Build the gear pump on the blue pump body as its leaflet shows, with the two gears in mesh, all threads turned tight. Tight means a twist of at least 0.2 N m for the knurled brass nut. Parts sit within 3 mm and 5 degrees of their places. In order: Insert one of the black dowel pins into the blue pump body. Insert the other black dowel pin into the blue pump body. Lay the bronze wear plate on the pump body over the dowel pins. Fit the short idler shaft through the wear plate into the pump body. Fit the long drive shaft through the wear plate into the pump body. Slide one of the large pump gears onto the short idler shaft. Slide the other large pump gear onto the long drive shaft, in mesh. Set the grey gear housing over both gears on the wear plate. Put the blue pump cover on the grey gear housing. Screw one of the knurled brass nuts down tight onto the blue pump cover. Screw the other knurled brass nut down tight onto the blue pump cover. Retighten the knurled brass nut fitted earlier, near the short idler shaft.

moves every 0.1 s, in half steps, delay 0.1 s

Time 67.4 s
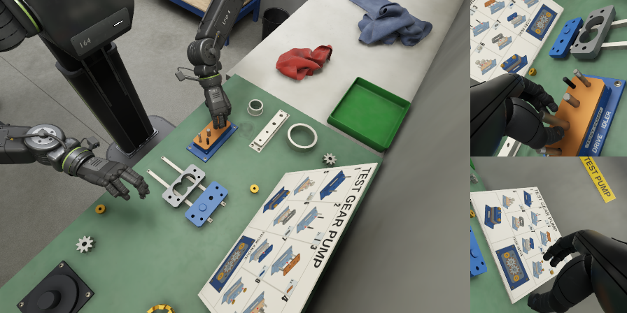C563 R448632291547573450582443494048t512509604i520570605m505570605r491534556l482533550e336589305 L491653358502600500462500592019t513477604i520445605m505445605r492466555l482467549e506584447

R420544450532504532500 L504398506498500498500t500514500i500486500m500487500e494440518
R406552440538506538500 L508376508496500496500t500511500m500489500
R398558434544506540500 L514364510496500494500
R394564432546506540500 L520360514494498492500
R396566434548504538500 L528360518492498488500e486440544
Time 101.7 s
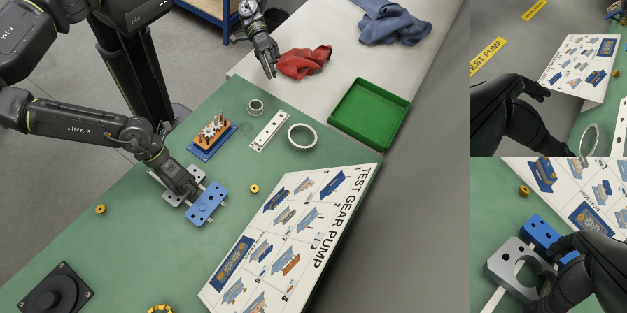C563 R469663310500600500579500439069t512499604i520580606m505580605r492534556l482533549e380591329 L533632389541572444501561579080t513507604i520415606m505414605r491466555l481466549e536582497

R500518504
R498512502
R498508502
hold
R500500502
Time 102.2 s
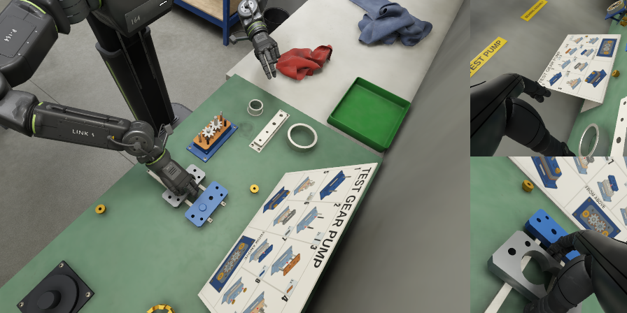C563 R470666310500600500580500439069t512499604i520580606m505580605r492534556l482533549e381593329 L533632389541572444501561579080t513507604i520415606m505414605r491466555l481466549e536582497

hold
Rt501504500i500498500m500497500
Rt501506500i500496500m500495500
Rt500506500i500496500m500495500
Rt500506500i500496500m500495500
Rt500506500i500496500m500495500
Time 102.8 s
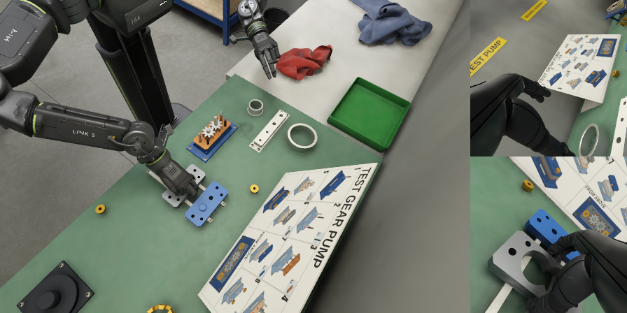C563 R470666310500600500579500439057t513505604i520575606m505574605r492534556l482533549e381593329 L533632389541572444501561579080t513507604i520415606m505414605r491466555l481466549e536582497

Rt500501500i500496500m500498500
Rt500502500i500501500m500499500
Rt500511500i499497500m500495500r500500499
Rt501520498i499492500m500491499r500500497l501500498
Rt501525497i499489500m500488498
Rr500500498
R500496502i499488499m500487497r500500498l501500498
R500492502m500487498r500500498
R498486502t502524496r500500498l500500498e504490498
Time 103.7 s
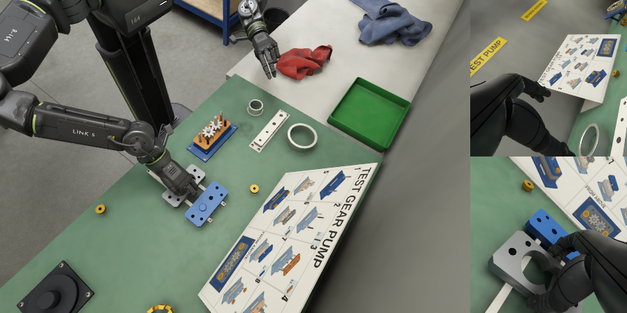C563 R470666310500600500579500439053t513508605i520573605m505573605r492534552l483533547e381593329 L533632389541572444501561579080t513507604i520415606m505414605r491466555l481466549e536582497

R498480502
R498472502498500498500r500500498l500500498
R500466504
R500464504t501524496r499500498l500501499
R500462504
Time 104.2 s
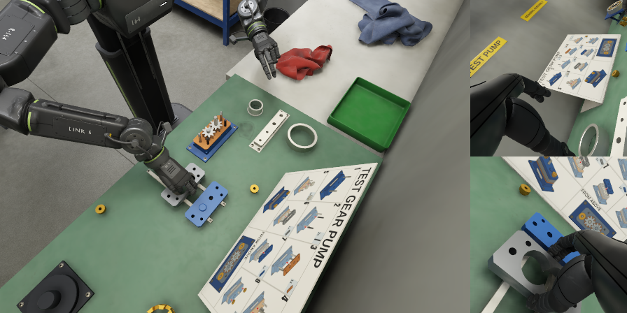C563 R470662310500600500579500439053t513508605i520573605m505573605r492534549l483533544e380591329 L532632389541572444501561579080t513507604i520415606m505414605r491466555l481466549e536582498

R500470502
Ri500489500r500501499l500501499
hold
hold
R498494504
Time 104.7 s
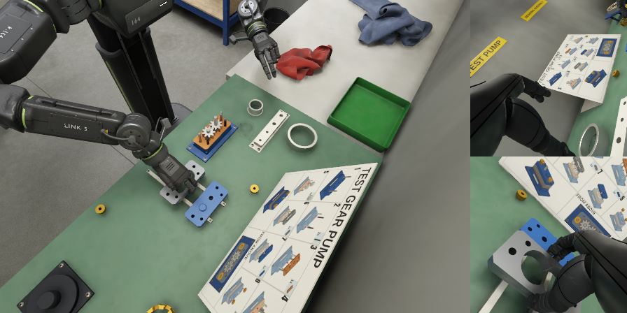C563 R470659310500600500579500439053t513508605i520573606m505573605r492535548l482534543e379590329 L533632389541572444501561579080t513507604i520415606m505414605r491466555l481466549e536582498

hold
R500486506t500524496r500501499l500501500
R502472510
R508456522
R516444542
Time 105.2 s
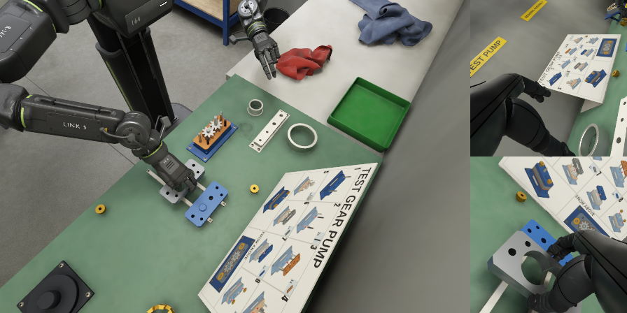C563 R470657310500600500579500439053t512508605i520573606m506573606r492536547l482535543e379590329 L533632389541572444501561579080t513507604i520415606m505414605r491466555l481466549e536582498

R528440568
R538440590500500502500
R544446606e552480490
R548452614e572476492
R550460620t503524496r500501500e580474492
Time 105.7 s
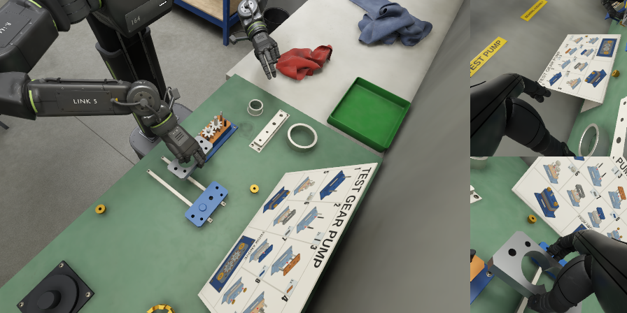C563 R477646326500600500579500439053t512508605i520573606m506573606r492536547l482535543e383587328 L533632389541572444501561579080t513507604i520415606m505414605r491466555l481466549e536582497

R550468620e592480496
R548474614e594482500
R542482602
R532492582
R522498558498500500500e558490506
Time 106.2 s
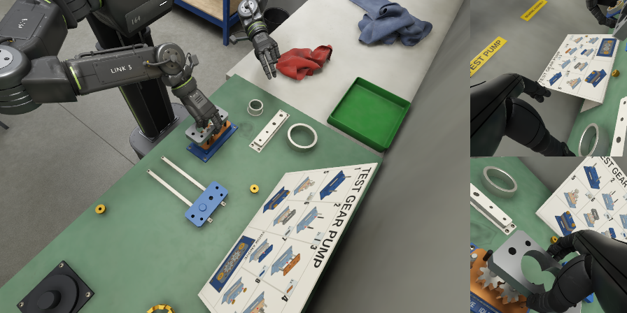C563 R487641349499600500579500439053t513508605i520573606m506573606r492536547l482535543e401583328 L533632389541572444501561579080t513507604i520415606m505414605r491466555l481466549e536582497

R512500536e540488506
Re522492504
hold
R498496502
hold
hold
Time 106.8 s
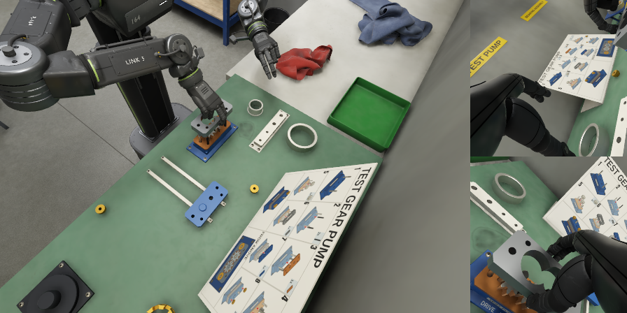C563 R489642355499600499579500439053t514508605i520573606m506573606r492536547l482535543e409581329 L533632389541572444501561579080t513507604i520415606m505414605r491466555l481466549e536582497

R496502502502498500500
R496508502502496502500
R496512500
R496510500500498500500
R496512502
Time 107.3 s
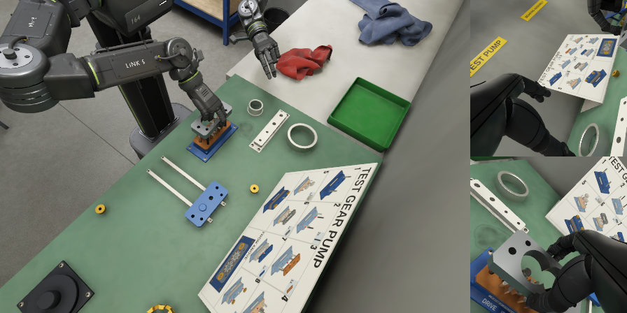C563 R489644355498600500580501440053t514508605i520573606m506573606r492536547l482535543e408582328 L533632389541572444501561579080t513507604i520415606m505414605r491466555l481466549e536582497

R498516502
R498518502t500524496i499488499
R498514502
R498514502
R498516502e508504502
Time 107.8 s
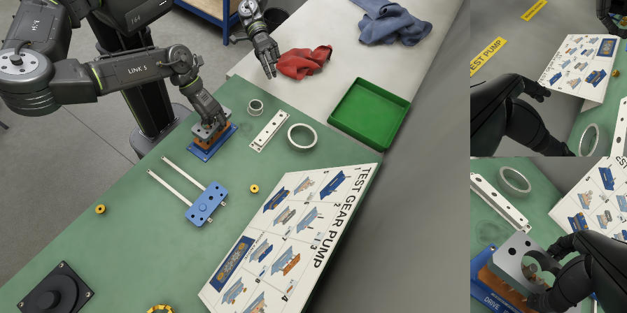C563 R489648355499600500580501441053t513508605i520573606m506573606r492536547l482535543e409585328 L533632389541572444501561579080t513507604i520415606m505414605r491466555l481466549e536582497

R498516502
R498512500
R498508502
R498510502
R498510502
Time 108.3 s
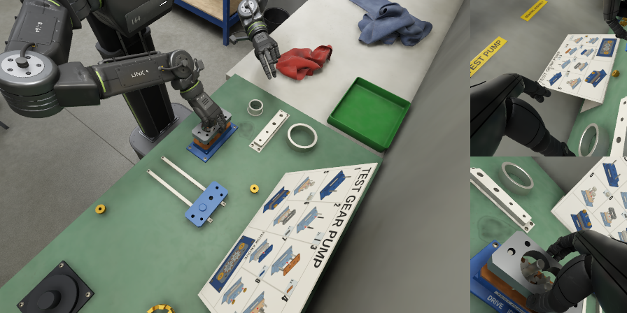C563 R489652355499600500580501440053t513508605i520573605m506573605r492536547l482535543e409586328 L533632389541572444501561579080t513507604i520415606m505414605r491466555l481466549e536582497

R498510502
R498512502
R498514502
R498516502
R498516502
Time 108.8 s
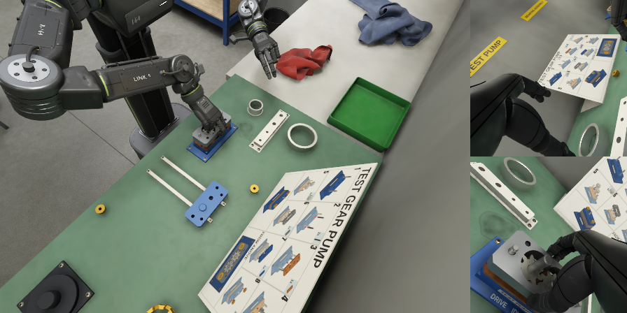C563 R489656355499600500580501440053t513508605i520573605m506573605r492536547l482535543e410588328 L533632389541572444501561579080t513507604i520415606m505414605r491466555l481466549e536582497

R498512502
R498508502
hold
hold
hold
R498500502t500512499i500494500m499494499
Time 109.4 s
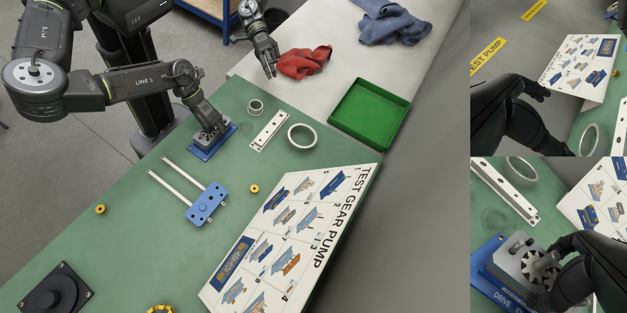C563 R489659355499600500580501440054t513507605i520573605m505573605r492536547l482535543e410590328 L533632389541572444501561579080t513507604i520415606m505414605r491466555l481466549e536582497

Rt501500500i500499500m500499500
Rt500499500i500501500m500501500
Rt500499500i500502500m500502500
Rt500499500i500502500m500502500
Rt500498500i500503500m500502500
Rt500493500i500505500m500505500r500498502l500498502
Rt500494500i500503500m500503500r500499502l500499502
Rt500497500i499500500r500498505l501498504
Ri500499500r500500504
R500488498r500500503l500500502
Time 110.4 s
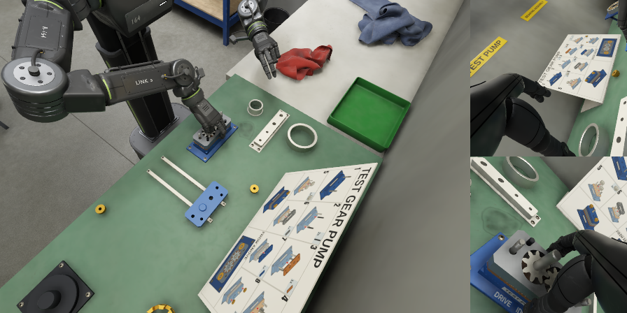C563 R489659355499600500580501440067t513500605i520579605m505579606r492535550l482534545e411590328 L533632389541572444501561579080t513507604i520415606m505414605r491466555l481466549e536582497

R498470494r500500502l500500501
R498450478l500499502e482470498
R496434456r500500502e464464496
R494434426t500499500i500501500m500501500l500500501e450464496
R492444400r500500501l500500501e442476496
